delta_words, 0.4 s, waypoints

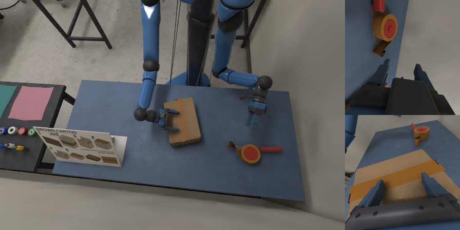R -30 945 305, 85 53 -2, -3 0 -100, 94. L 359 869 251, -25 47 -85, -5 -88 -47, 65. Base. Camera 1067, -6 94 34, 100 6 0

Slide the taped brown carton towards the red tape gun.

R right 38 down 7 away 7 tipaway 0 L down 1 near 1 tipaway 1 B500500500
